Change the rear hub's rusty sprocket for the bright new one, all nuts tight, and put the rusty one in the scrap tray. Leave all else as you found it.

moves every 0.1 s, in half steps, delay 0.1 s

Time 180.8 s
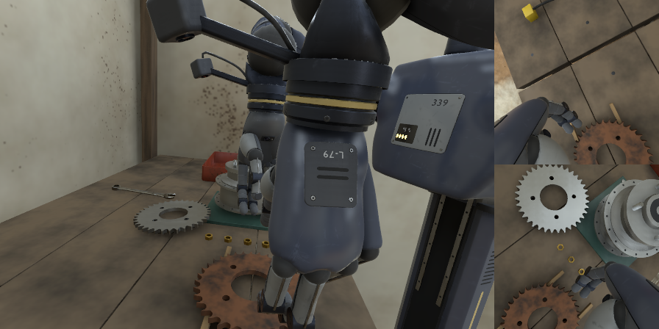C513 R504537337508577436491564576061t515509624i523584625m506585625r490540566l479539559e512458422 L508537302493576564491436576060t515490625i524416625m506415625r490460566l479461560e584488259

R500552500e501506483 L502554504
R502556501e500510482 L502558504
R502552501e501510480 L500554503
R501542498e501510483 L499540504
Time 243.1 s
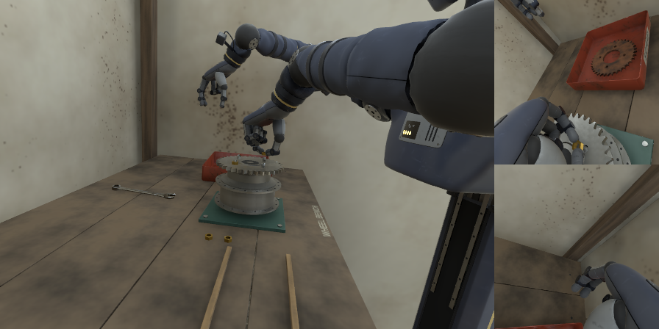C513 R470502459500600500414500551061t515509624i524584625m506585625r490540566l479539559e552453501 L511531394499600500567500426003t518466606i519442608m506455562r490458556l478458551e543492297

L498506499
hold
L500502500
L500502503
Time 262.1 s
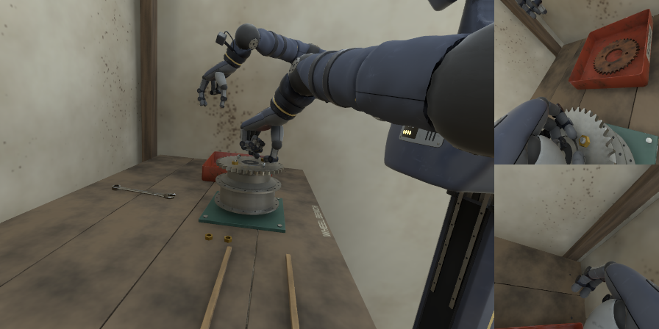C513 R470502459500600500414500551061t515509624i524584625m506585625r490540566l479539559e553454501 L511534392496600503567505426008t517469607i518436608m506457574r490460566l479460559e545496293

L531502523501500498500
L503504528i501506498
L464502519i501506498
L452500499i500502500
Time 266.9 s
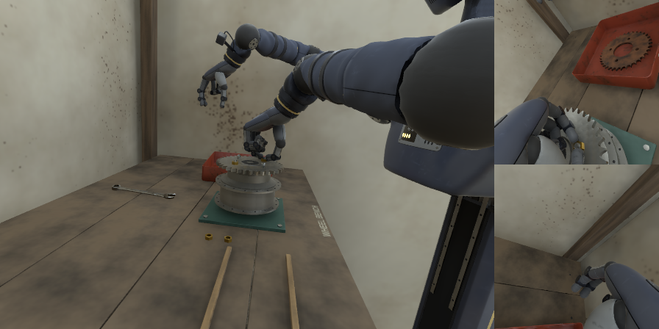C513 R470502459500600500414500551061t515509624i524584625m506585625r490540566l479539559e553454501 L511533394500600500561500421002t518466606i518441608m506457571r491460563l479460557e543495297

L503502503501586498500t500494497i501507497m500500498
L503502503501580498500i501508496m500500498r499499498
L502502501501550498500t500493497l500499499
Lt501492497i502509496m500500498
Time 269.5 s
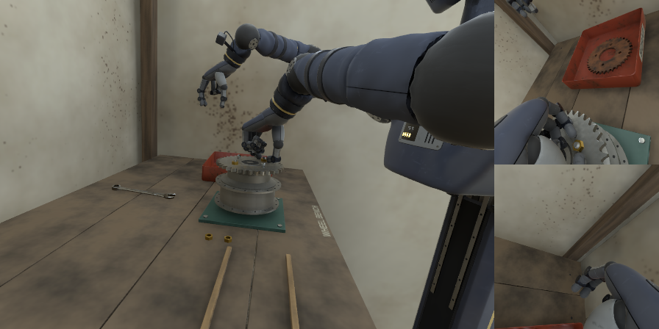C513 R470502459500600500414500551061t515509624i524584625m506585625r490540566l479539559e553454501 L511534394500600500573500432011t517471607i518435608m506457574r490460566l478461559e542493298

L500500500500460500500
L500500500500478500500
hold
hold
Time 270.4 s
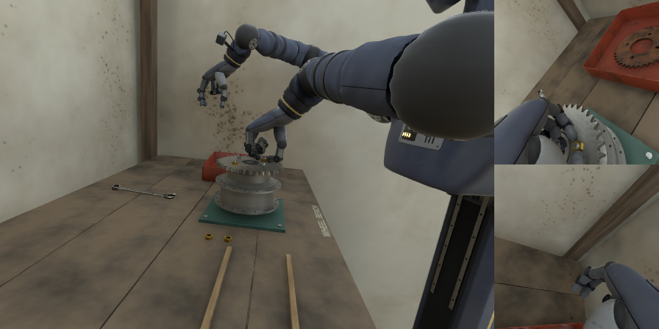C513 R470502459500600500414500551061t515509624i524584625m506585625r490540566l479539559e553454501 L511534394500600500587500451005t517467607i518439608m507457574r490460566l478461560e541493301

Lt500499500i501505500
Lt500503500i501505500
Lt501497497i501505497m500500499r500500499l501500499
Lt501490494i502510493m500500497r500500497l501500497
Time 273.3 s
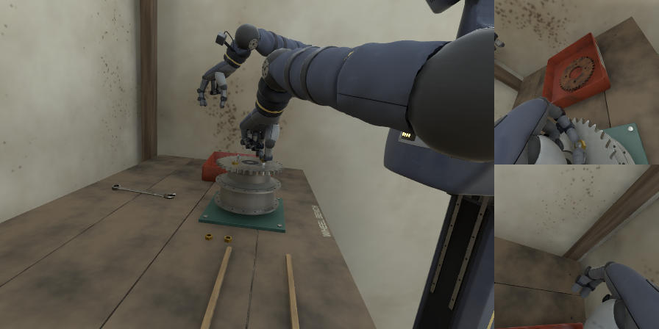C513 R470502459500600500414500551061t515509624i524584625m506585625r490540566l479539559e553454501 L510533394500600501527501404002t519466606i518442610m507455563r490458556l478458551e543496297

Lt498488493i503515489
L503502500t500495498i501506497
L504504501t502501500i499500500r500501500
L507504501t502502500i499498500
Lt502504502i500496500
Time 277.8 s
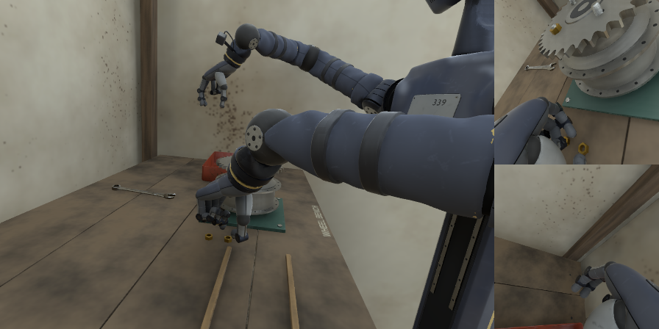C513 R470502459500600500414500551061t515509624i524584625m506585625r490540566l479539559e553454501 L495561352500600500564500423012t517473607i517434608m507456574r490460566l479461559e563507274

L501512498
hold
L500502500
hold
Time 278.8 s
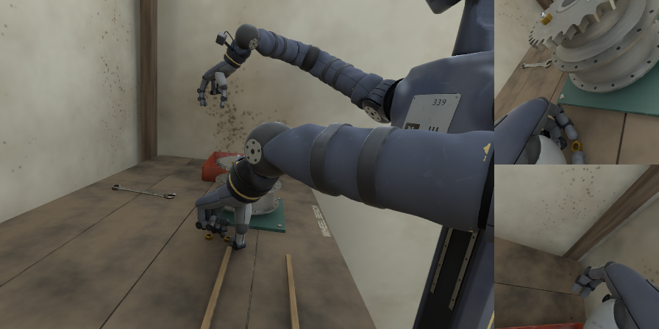C513 R470502459500600500414500551061t515509624i524584625m506585625r490540566l479539559e553454501 L495563352500600500564500423006t517468607i518439608m507456574r490460566l479461559e563508274

Li500505500
Lt500501500i500501500
Lt500499498i500501499m500500499r500500499
Lt501496497i501503498m500500497r500500497l500500497
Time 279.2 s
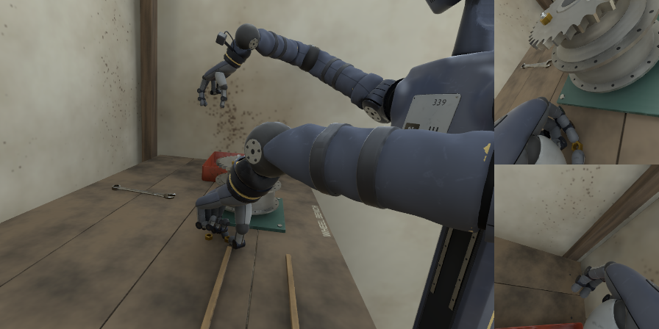C513 R470502459500600500414500551061t515509624i524584625m506585625r490540566l479539559e553454501 L495563352500600500564500423004t517468607i518442608m507456574r490460566l479461559e563508274

hold
L500500500t501496499i501504499m500500497r500500497l501500497
L500496500m500500497r500500497l501499498
L500488500i500505499m500500497l501499498
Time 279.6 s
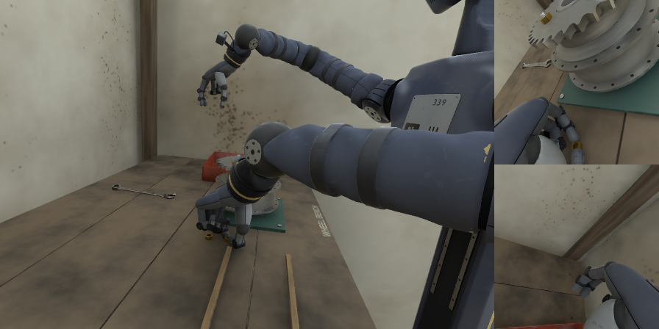C513 R470502459500600500414500551061t515509624i524584625m506585625r490540566l479539559e553454501 L495563352500600500564500423002t518466606i519442607m507456570r490460562l479461556e563508274

L500466500t500496498i500505498m500500497r500500497l500500498
L500446500t500495498m500500497l500500498
L500426503i501505497m500500497r500499497l500500498e495464496
L504412508e490454500
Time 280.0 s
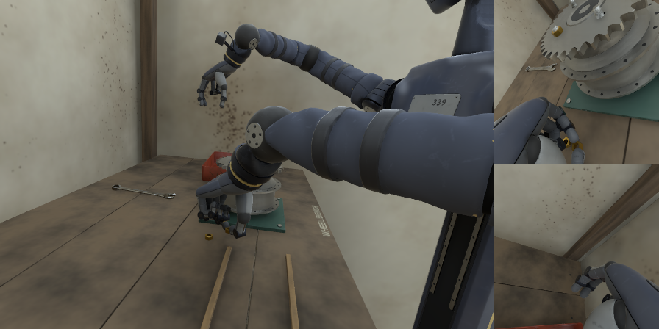C513 R470502459500600500414500551061t515509624i524584625m506585625r490540566l479539559e553454501 L495555352500600500564500423002t518466606i518443608m507456566r490460559l479460553e562503273

L505406519500498500500m500500497l500499498
L506410531501494498500
L514420543501494498500m500499498r500499499
L524436553500494500500
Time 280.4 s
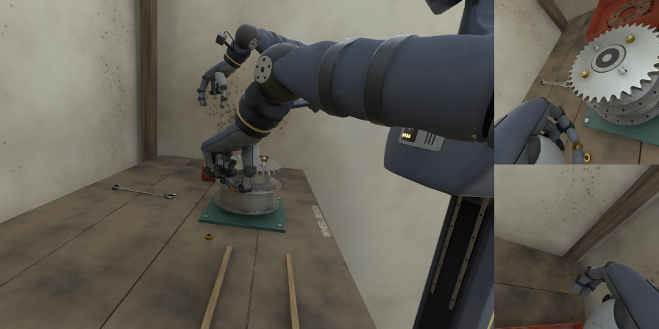C513 R470502459500600500414500551061t515509624i524584625m506585625r490540566l479539559e553454501 L496535357500600500566500425002t518466606i518443608m507456563r490459557l478459551e559494275

L535458565
L542478571r499499499l500499500
L544494570
L540504561
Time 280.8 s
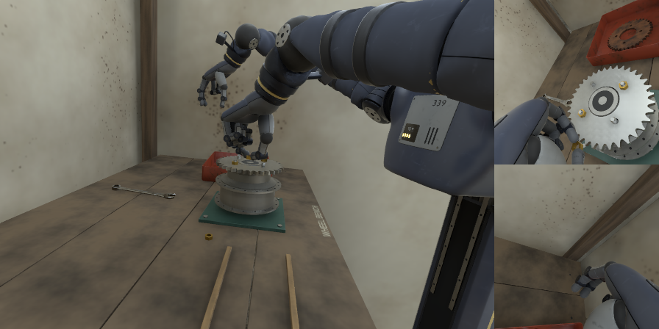C513 R470502459500600500414500551061t515509624i524584625m506585625r490540566l479539559e553454501 L504527371500600500567500426002t518466606i518443608m507455562r490458556l478458551e553491282

L528506541
L516504521
L508504509e496492505
L503502503e499492502
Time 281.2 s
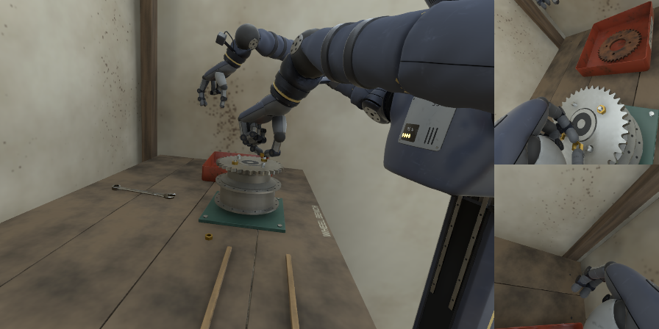C513 R470502459500600500414500551061t515509624i524584625m506585625r490540566l479539559e553454501 L509528379500600500567500426002t518466606i518443608m507455562r490457556l478458551e550490285

hold
hold
hold
hold
hold
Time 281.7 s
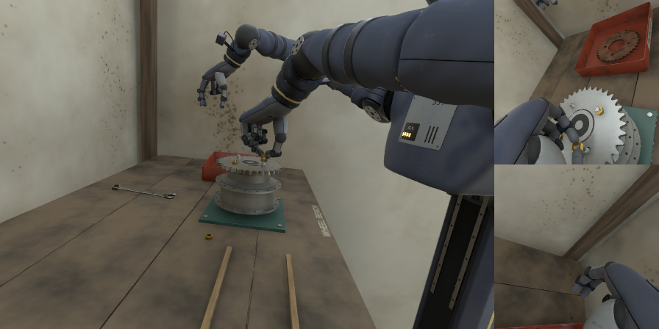C513 R470502459500600500414500551061t515509624i524584625m506585625r490540566l479539559e553454501 L509528379500600500567500426002t518466606i518443608m507455562r490457556l478458551e550490285

L500500497
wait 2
L502500501
hold
L502504501
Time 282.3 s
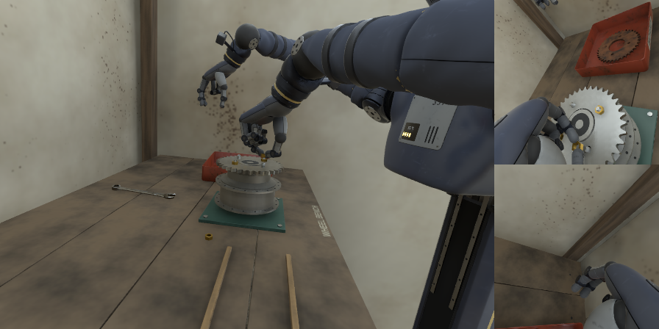C513 R470502459500600500414500551061t515509624i524584625m506585625r490540566l479539559e553454501 L509528379500600500567500426002t518466606i518443608m507455562r490457556l478458551e550490285

L500510503
L500512503
L500512500
L501510498
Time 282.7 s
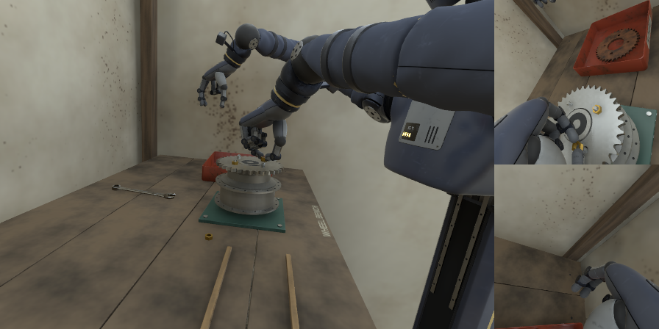C513 R470502459500600500414500551061t515509624i524584625m506585625r490540566l479539559e553454501 L509530379500600500567500426002t518466606i518443608m507455562r490457556l478458551e550491285

L498506499
hold
L499502502
L500502503
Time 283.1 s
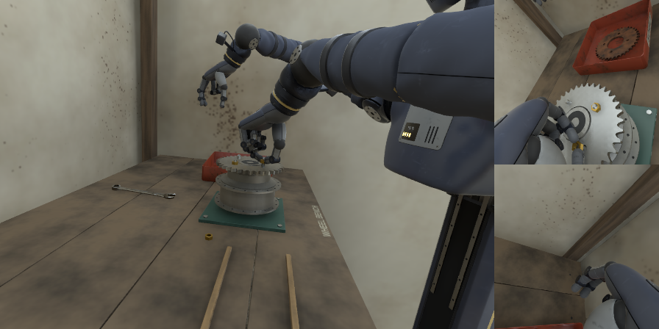C513 R470502459500600500414500551061t515509624i524584625m506585625r490540566l479539559e553454501 L509532379500600500567500426002t518466606i518443608m507455562r490457556l478458551e550492285

L503502503
Lt500496499i501506497
L503502497
hold
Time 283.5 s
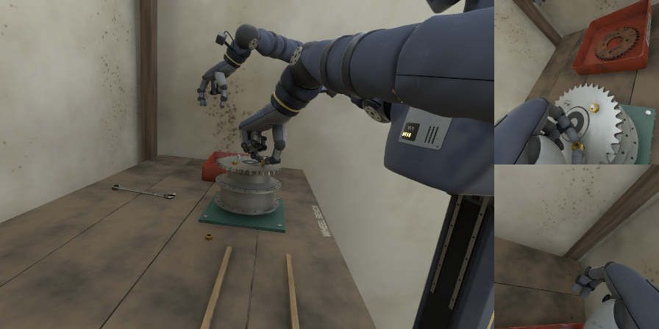C513 R470502459500600500414500551061t515509624i524584625m506585625r490540566l479539559e553454501 L510532379500600500567500426003t517467607i518443608m507455562r490457556l478458551e550492285

L500504500
hold
L500502500
hold
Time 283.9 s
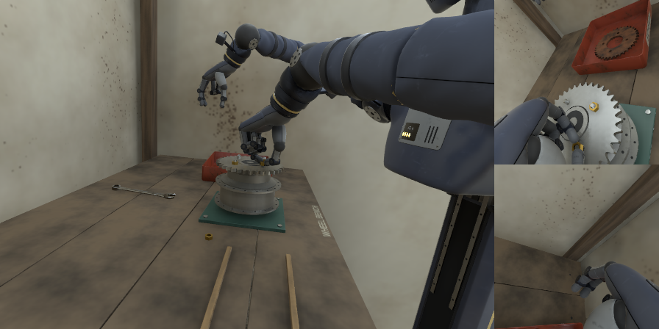C513 R470502459500600500414500551061t515509624i524584625m506585625r490540566l479539559e553454501 L509532379500600500567500426003t517467607i518443608m507455562r490457556l478458551e550492285

hold
Lt500498499i500503498
Lt501500500i500501500
Lt500502500i500498500
Lt500503501i500497500
Lt500504501i500496500
Lt500502500
Lt500500499i499497500m500501505r500500503l501502502
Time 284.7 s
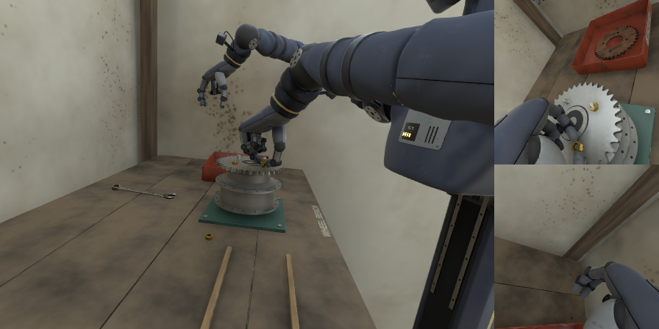C513 R470502459500600500414500551061t515509624i524584625m506585625r490540566l479539559e553454501 L509533379500600500567500426009t517471608i518439608m507455562r490457556l478458551e550492285

Lm500501506r500501504l500501503
L504502493502498501500m499500507r500502507l501502505
L511504480506498505500m499500506r500501504l500501503
L520504485508500506500m500500505r500499503
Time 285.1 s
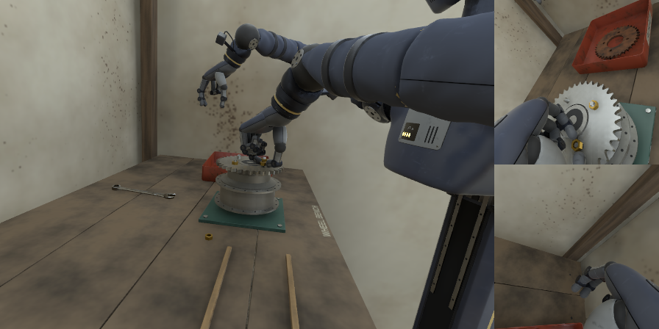C513 R470502459500600500414500551061t515509624i524584625m506585625r490540566l479539559e553454501 L510533378498600502568503426009t517470607i517436609m506456571r490459562l478460556e552493282

L529504506i500501499r500500502l500500502
L513504521i501505498r500500502
L478502523i501507497
L453498510r500501501l501500502
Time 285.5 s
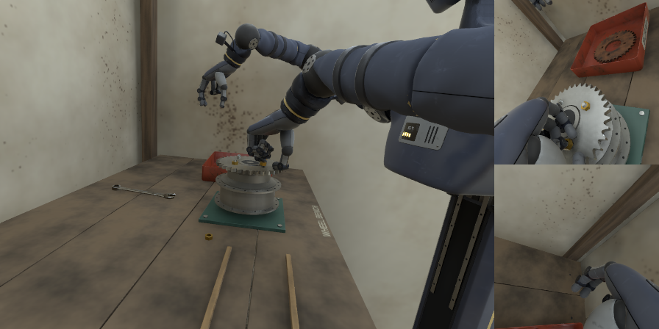C513 R470502459500600500414500551061t515509624i524584625m506585625r490540566l479539559e553454501 L510534381497600504568505426008t518470607i518437607m507456573r490459565l478461558e551495284

L455500489i500501500m500500501
L482500475t499497499i500499501r500501501
L519500477t497495498
L544500490
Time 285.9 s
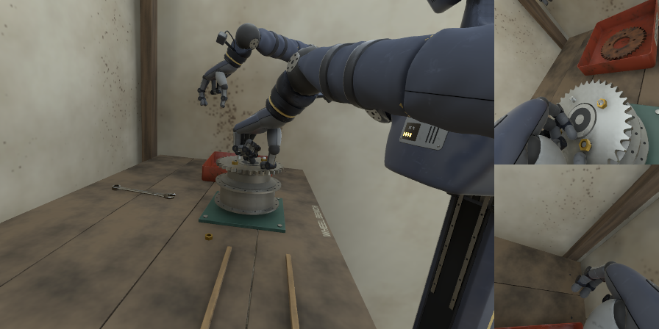C513 R470502459500600500414500551061t515509624i524584625m506585625r490540566l479539559e553454501 L508534377497600504568505426008t518470607i518437608m507456574r490460566l479461559e553495282

L545498511t500499500e503492497
L521500525
L481502526i501507497
L454500512t500501500
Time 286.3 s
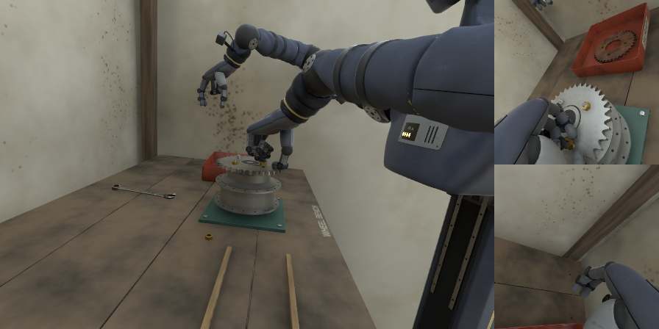C513 R470502459500600500414500551061t515509624i524584625m506585625r490540566l479539559e553454501 L511533381497600504568505426007t518469607i518437608m507456574r490460566l479461559e551494284

L455500489i500501500
L480498473t498497499
L514500473i500499500
L543502492
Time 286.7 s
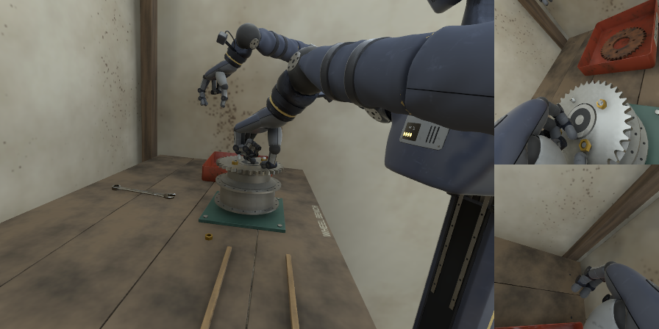C513 R470502459500600500414500551061t515509624i524584625m506585625r490540566l479539559e553454501 L509534377497600504568505426008t517469607i518437608m507456574r490460566l479461559e553494282

L545500511
L521500525
L481500526i501506498
L454500509
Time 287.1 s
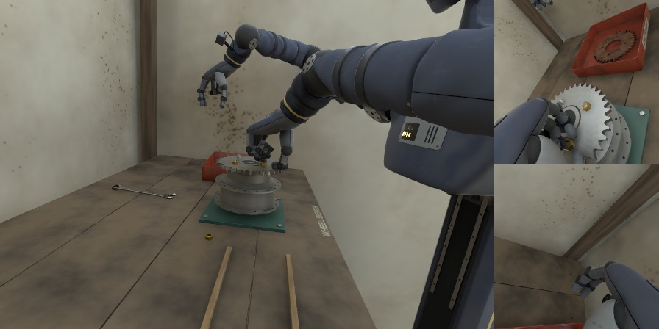C513 R470502459500600500414500551061t515509624i524584625m506585625r490540566l479539559e553454501 L511533381497600504568505426008t517469606i518436607m507456574r490460566l479461559e551495284

L453502487i500501500e497496503
L465500479e505496494
Lt498495498e503498497
hold
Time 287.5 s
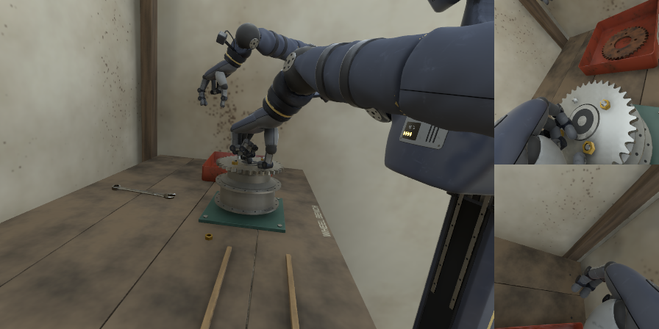C513 R470502459500600500414500551061t515509624i524584625m506585625r490540566l479539559e553454501 L504534378497600504568505426008t517469606i518437608m507456574r490460566l479461559e551494284

hold
hold
Lt500501500
L505500497
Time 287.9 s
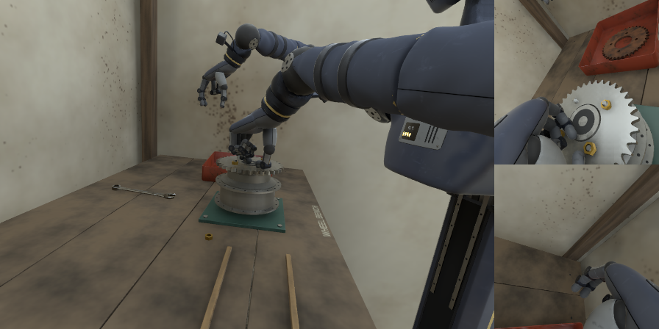C513 R470502459500600500414500551061t515509624i524584625m506585625r490540566l479539559e553454501 L504533379497600504567505426007t517469606i518437608m507456574r490460566l479461559e551494284

L526500490
L547500487
L548498501
L534500518
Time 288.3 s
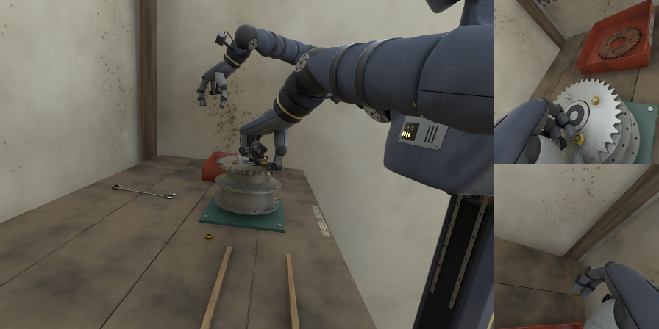C513 R470502459500600500414500551061t515509624i524584625m506585625r490540566l479539559e553454501 L511533377496600504568506427011t517470606i517431610m507456574r490460566l479461559e554494281

L501502527
L462500521i501505498
L453500500i500501500
L465500479t500499500
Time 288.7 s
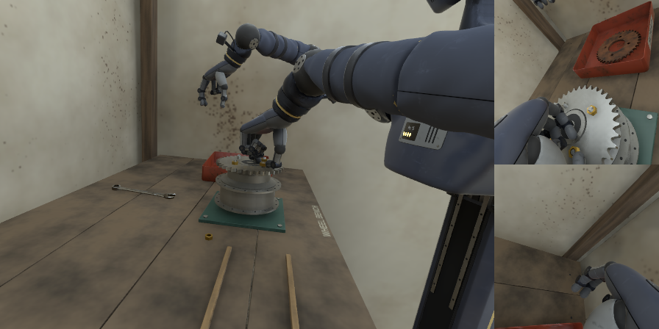C513 R470502459500600500414500551061t515509624i524584625m506585625r490540566l479539559e553454501 L507534380497600504567505426011t520473608i518437608m507456574r490460566l479461559e551495285

L497500472e517496480
L535502482t498496498e520494475
L547500503t500499500e510496488
L536498519
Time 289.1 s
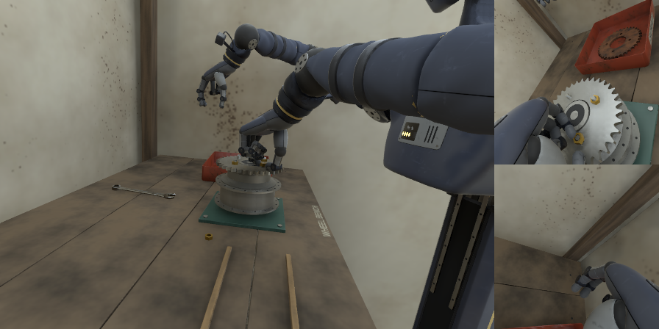C513 R470502459500600500414500551061t515509624i524584625m506585625r490540566l479539559e553454501 L511533377496600504568505427009t517469606i517432610m507456574r490460566l479461559e554494281

L501500527
L462500518t500501500i501504498
L452500499i500501499
L465500479
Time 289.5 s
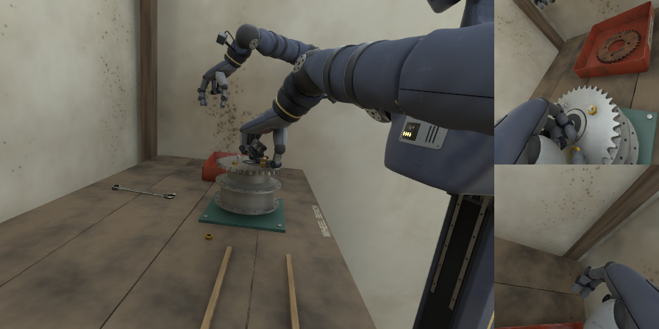C513 R470502459500600500414500551061t515509624i524584625m506585625r490540566l479539559e553454501 L507533380497600504567505426011t521473608i518437607m507456574r490460566l479461559e551494285

L498500475t496496498
L535502482
L548500501
L536498519
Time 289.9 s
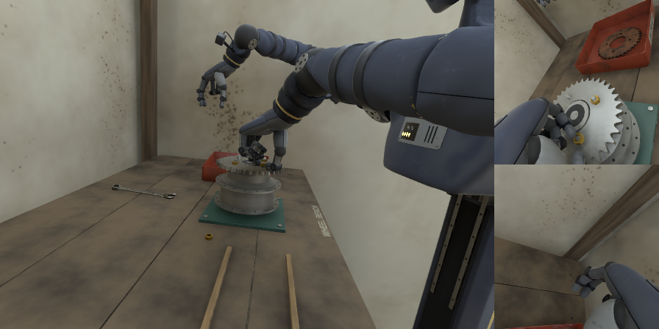C513 R470502459500600500414500551061t515509624i524584625m506585625r490540566l479539559e553454501 L511533377496600504568505427010t517469606i517432609m507456574r490460566l479461559e554495281

L503500528t500501500
L464500519i501505499e480492525
L452500499i500501500
L460500480t500499500
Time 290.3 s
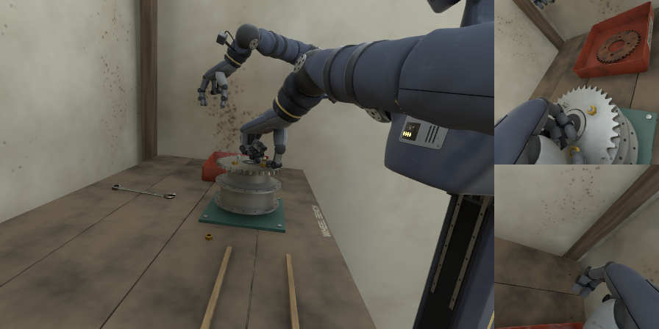C513 R470502459500600500414500551061t515509624i524584625m506585625r490540566l479539559e553454501 L508533381497600504567504426011t520473607i518438608m507456574r490460566l479461559e551494285

L471500481i500499500
Lt498496498
Lt500499500
L502498501
